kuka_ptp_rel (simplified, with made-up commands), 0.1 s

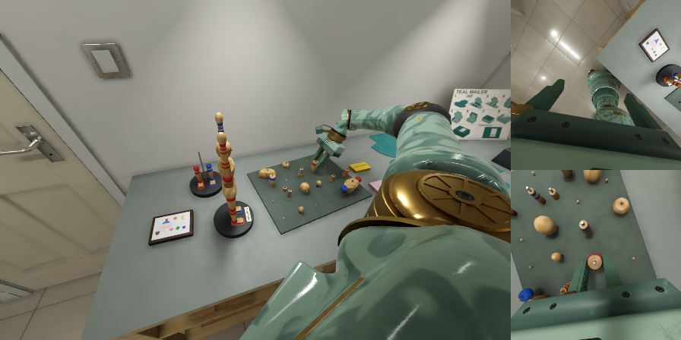R joints 93 86 -119 52 -66 83 -134, 350 -662 63, 20 36 -91, 87 -49 0, 26. L joints 144 43 -110 108 162 -114 97, 418 199 380, 0 0 -100, 0 -100 0, 110. Torso joints 309. Base. Head -46 42. Camera 136 -60 551, 52 -53 -67, -72 -70 0

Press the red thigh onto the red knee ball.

R: PTP_REL {A1 2.36, A2 1.05, A3 1.76, A4 3.28, A5 -4.30, A6 1.03, A7 3.65}
R: GRIP(0.4)
